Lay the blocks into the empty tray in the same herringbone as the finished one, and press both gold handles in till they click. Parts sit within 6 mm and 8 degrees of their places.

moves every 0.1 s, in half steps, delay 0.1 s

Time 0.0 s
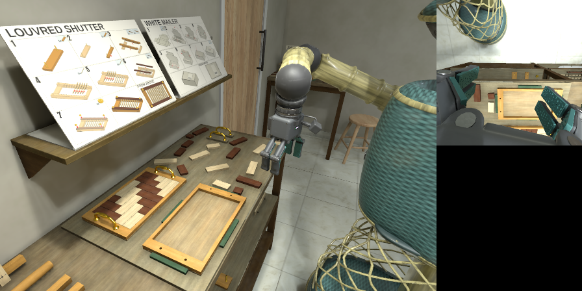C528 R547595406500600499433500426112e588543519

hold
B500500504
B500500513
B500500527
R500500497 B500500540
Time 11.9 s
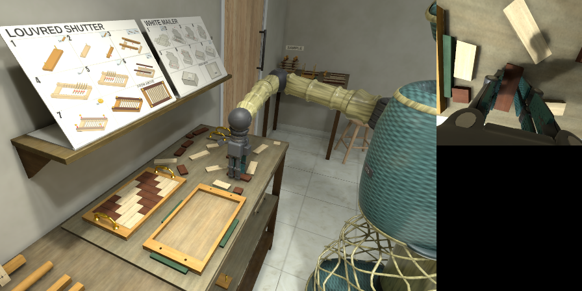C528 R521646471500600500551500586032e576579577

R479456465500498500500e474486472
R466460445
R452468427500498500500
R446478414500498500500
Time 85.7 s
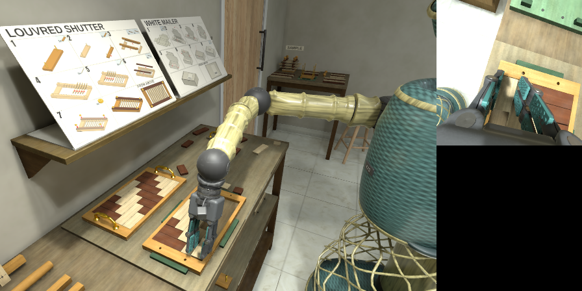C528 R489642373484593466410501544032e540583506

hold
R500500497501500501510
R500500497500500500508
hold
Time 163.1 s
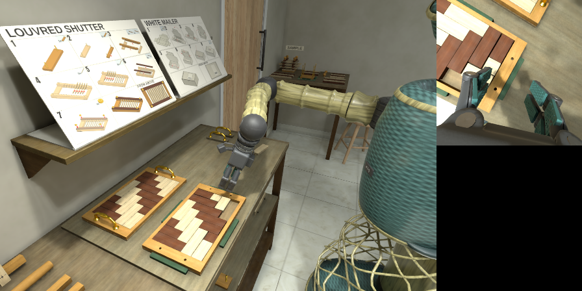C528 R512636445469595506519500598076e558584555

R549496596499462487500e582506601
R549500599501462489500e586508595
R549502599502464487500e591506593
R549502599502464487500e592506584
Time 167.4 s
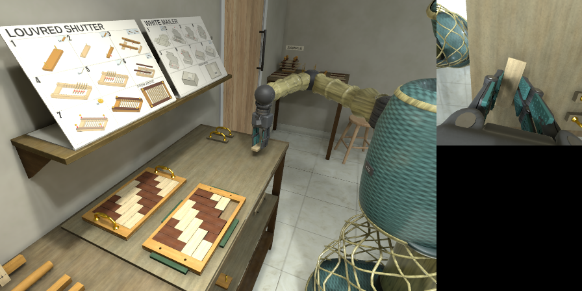C528 R550637516500600500420500561032e629586610

R461484398500494500500
R461492398e392494444
R461498398499494501500e397500440
R461500395499494501500e400500437
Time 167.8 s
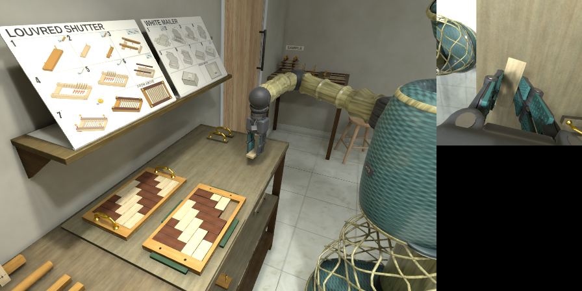C528 R541634495501600501418500557032e605584599

R461498395499494501500e404498433
R462500396499494501500e407498425
R462500399499494501500e416494425
R461500398499494501500e416498417
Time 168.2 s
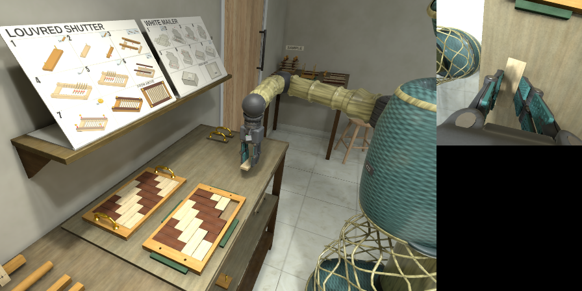C528 R533635472501600500415500553032e584583584

R461498398499494501500e420496413
R462500396500494500500e426496413
R462498399499494501500e432500411
R461502398500494503500e436502409
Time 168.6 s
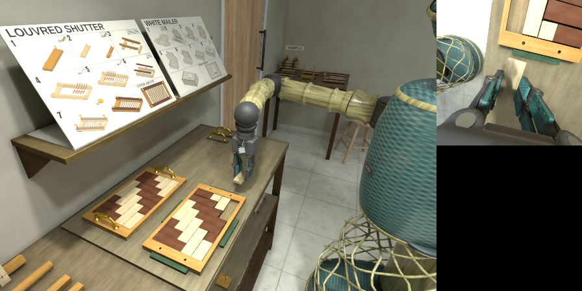C528 R524634450501600500413501550032e566582566

R462508399500496503500e443502411
R465514402499496501500e450502413
R466518412499494501500e457510417
R471520426
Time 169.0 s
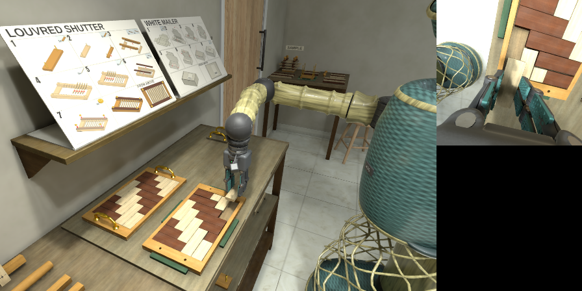C528 R516637428501600500411500546032e553583546

R478520444499496501500
R486518464
R492512480
R496506493
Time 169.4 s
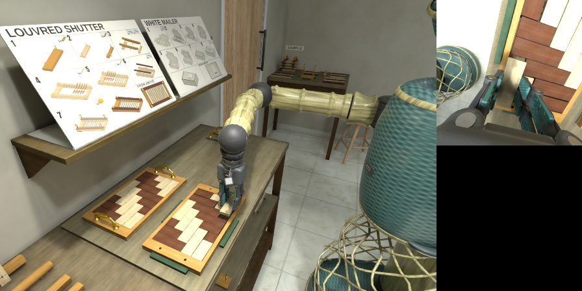C528 R512641417500600500410500544032e547585533

R499502499
R500500500
hold
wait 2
R497500500498500486500
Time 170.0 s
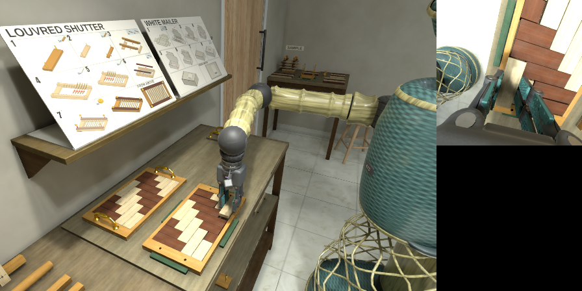C528 R512641417500600500410500544032e547585532

R496500501496500474500
R496506501497500479500
R499510501
R497508500
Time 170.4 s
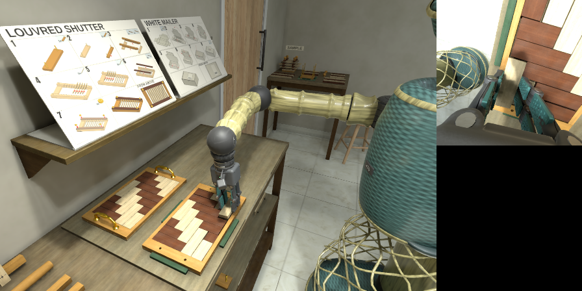C528 R511642417513599498411513544032e547588531

R494504500501500504500
R499506499502500514500
R506508500503500524500e504496510
R506506500502500520500e504500510
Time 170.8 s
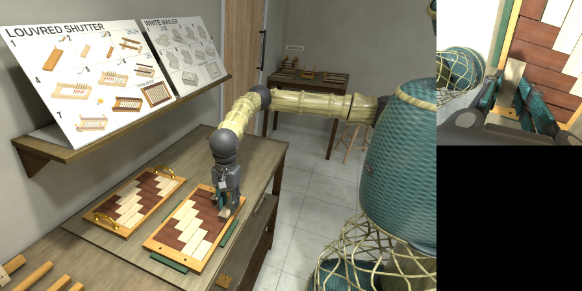C528 R511643417506600499411506544032e547587531

R501502499
hold
hold
R501500499500500500510
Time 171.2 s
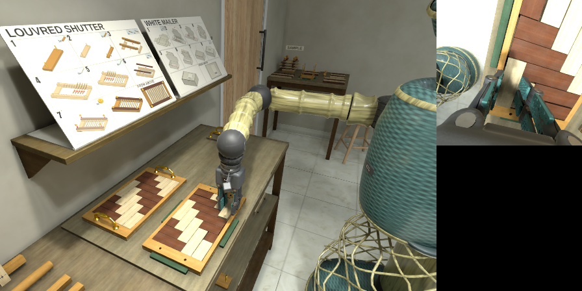C528 R511644417500600499410500544032e547587532

R500500500500500500508
hold
hold
R501496501
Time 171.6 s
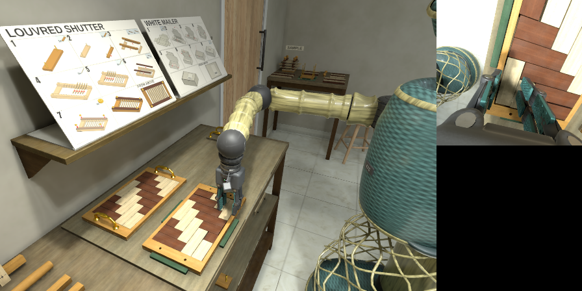C528 R511644417500600499410500544040e547587532

R499482517500506500500
R498464540499514501500
R496456566496522501500
R495458583494526503500
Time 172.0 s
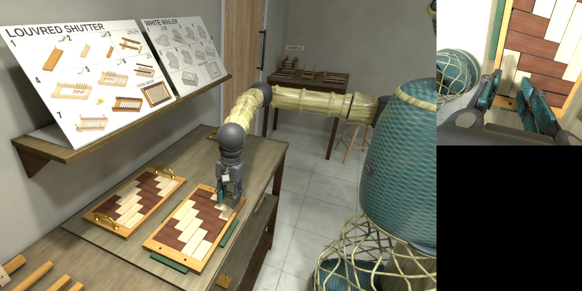C528 R511639423499600498414500550040e549585536

R491466597494532505500e548490591
R492472604494534505500e554494592
R492480610496536504500e558498590
R491486609496536504500e561500588
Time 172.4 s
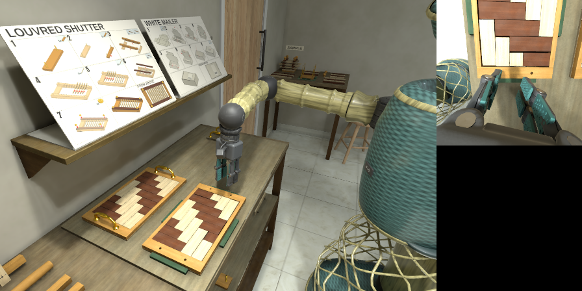C528 R509632444495600494428500569040e559582555

R492494610494536505500e564504582
R492498610495536507500e569502581
R494500609498536507500e569504575
R492498607498536507500e569506570
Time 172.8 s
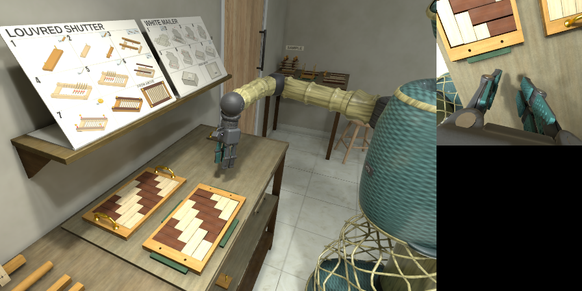C528 R507631468489599493449501586040e573583574

R492498607498536507500e568506563
R491498609498536507500e568500557
R491498609498536507500e567504553
R491498609498536507500
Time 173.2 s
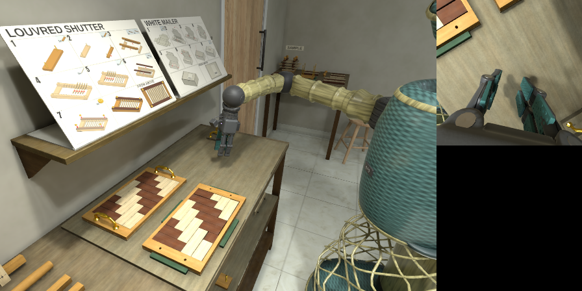C528 R505631492482598495475500597040e588584588

R492498607500536508500
R492500607501536510500
R492496607502536509500e558504534
R492498607501536507500e555510531
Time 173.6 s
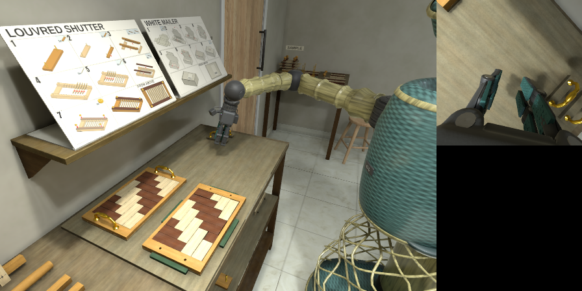C528 R503630516475597500502500600040e603584598

R492502607501536507500
R494508606502534509500
R494514600504532507500
R493514587504530507500
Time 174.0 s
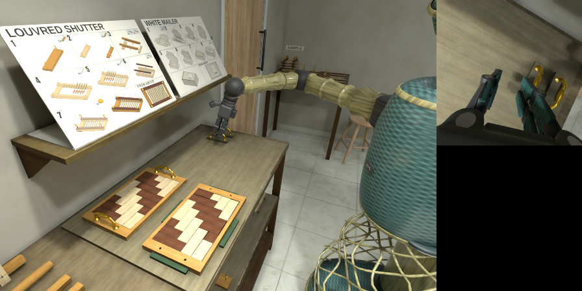C528 R502632539471595508528501596040e615585604

R493516566503524506500e526512511
R496514549503518503500
R500510530501510501500
R499504514501504501500
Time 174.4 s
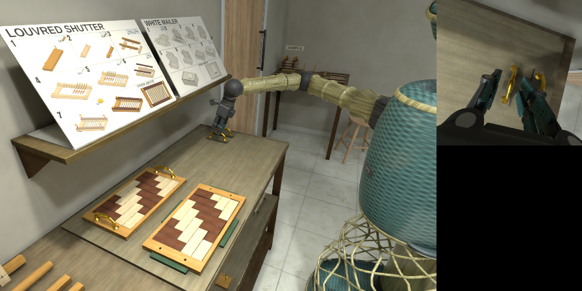C528 R501635553470594514543500590040e621587607

hold
R500500500
R500500500
R500500497
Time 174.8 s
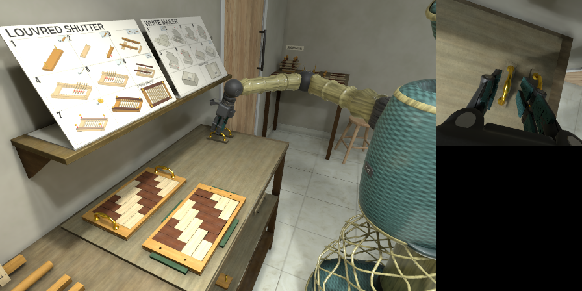C528 R501636554469594515544500590040e622587607

hold
hold
R500510497
R502520496
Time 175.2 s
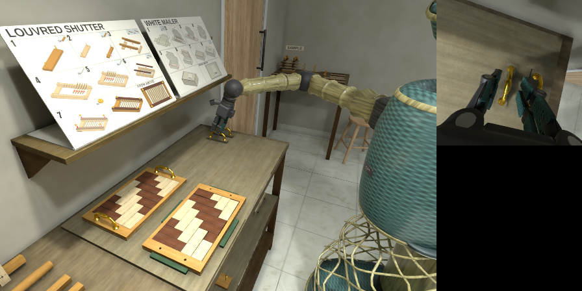C528 R500636554469594515544500590040e621587607

R502524496
R502522496
R500514497
R499508499
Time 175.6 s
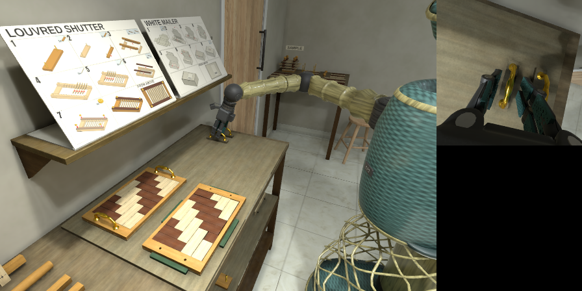C528 R501641553469594515544500590040e621588607

hold
hold
R501498499
R503498500
R501498499500500500460
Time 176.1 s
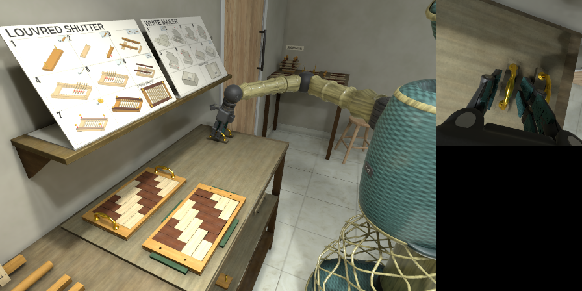C528 R501642553469594515544500590040e621589607

hold
R499500499
R500500500
hold
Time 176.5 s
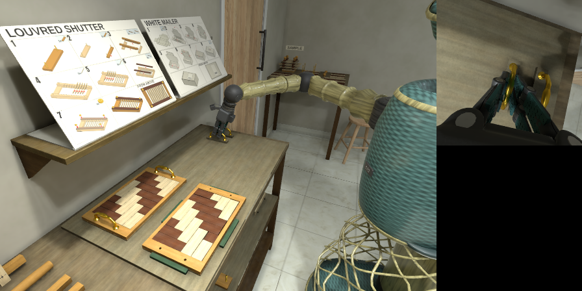C528 R501642553469594515544500590012e621589607

hold
R500498500
R500496500
R501490499
R501482499
R502474496
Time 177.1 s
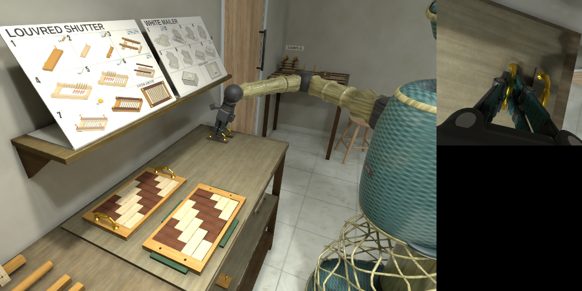C528 R501641554469594515544500590012e622588607

R501470480
R502470458
R502470434e465496486
R500470414e450498478
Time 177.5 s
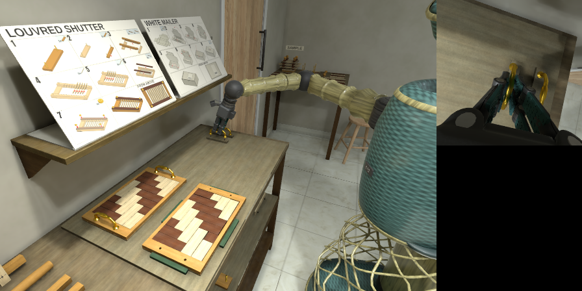C528 R501635549469594515544500590012e620586606

R503476400
R504482391
R504488388
R504492388e431496460
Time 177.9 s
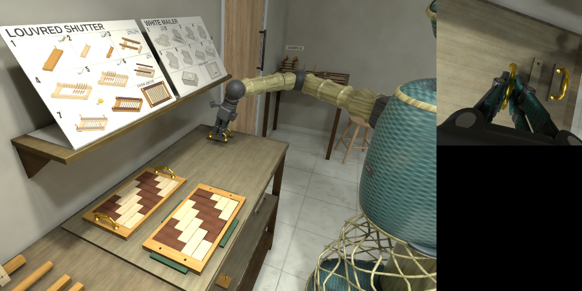C528 R502630529469594515544500590012e608585601

R502496390500500500500e433498459
R504500388e427496450
R502498387e426494446
R504498388e429498446
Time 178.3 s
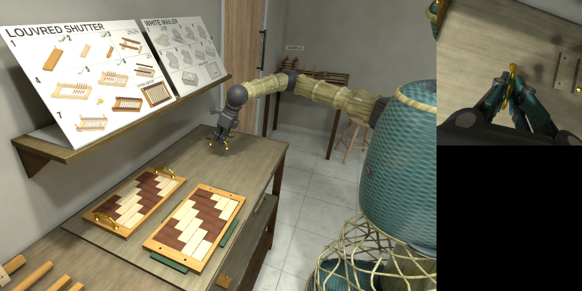C528 R502629505469594515544500590012e593583591

R504498388
R504500391
R504502391e432496432
R504500391e434498428
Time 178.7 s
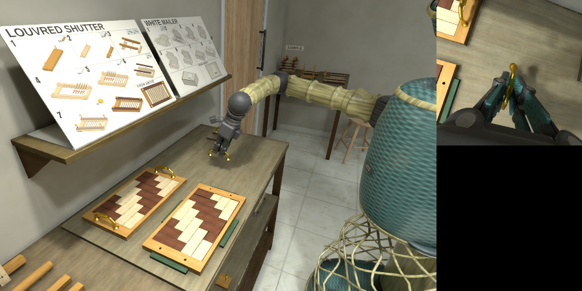C528 R503629481470594515544500590012e577582578

R504504388e433504420
R504508391
R503514400
R503518411
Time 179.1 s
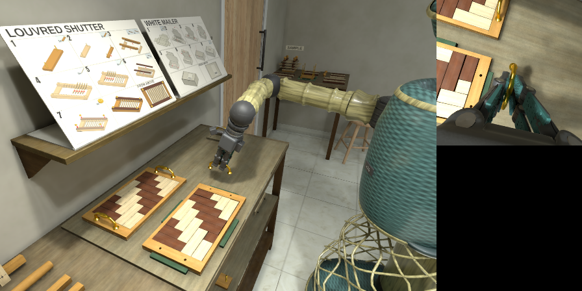C528 R504630457470594515544499590012e563582561

R502520431
R502520449e475518458
R501514469e486516475
R502508485
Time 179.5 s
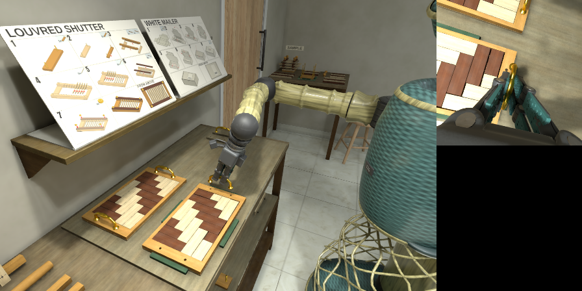C528 R504635441470594515544500590012e555583549

hold
R501500499
hold
hold
hold
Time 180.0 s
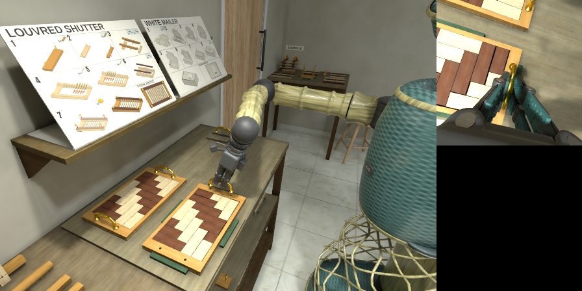C528 R505636439470594515544500590012e554584547

R500506500
R501512499
R501514499
R500510497
R499510499
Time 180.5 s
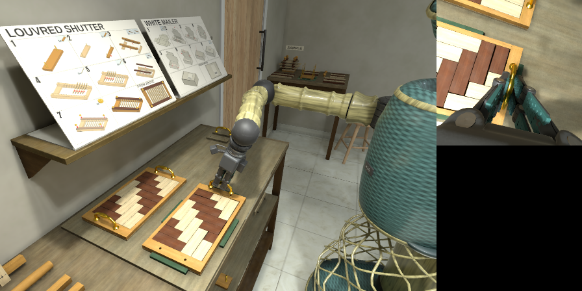C528 R505638439470594515544500590012e554585547

R500512500
hold
hold
R500500500500500500510
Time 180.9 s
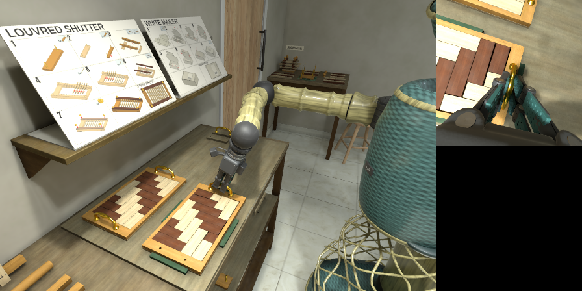C528 R505640439469594515544500590012e554586547

R500500500500500500509
hold
hold
R500498497499500499500
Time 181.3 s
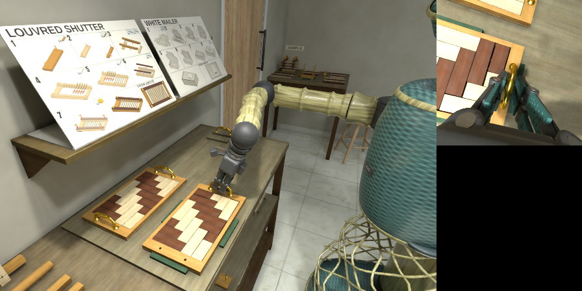C528 R505640439469594515544500590021e554586547

R500488497495500488500
R500480500490500477500
R499480501486500472500
R499484501486500472500
